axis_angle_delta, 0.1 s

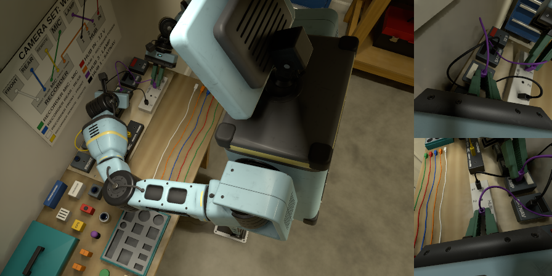R 487 -145 60, 0 71 -70, 100 0 0, 12. L 587 -54 60, 19 -69 -70, -97 -26 0, 12. Base. Camera 74 460 1113, 13 -40 -91, -93 -36 3

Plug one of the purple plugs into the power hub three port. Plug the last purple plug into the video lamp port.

right position: 0.0 0.0 -1.3; rotation: -0.84 0.54 0.11 0.5; gripper: 0.0
left position: 0.0 0.0 -1.2; rotation: 0.82 0.57 0.06 0.6; gripper: 0.0
base: 0.0 0.0 0.0
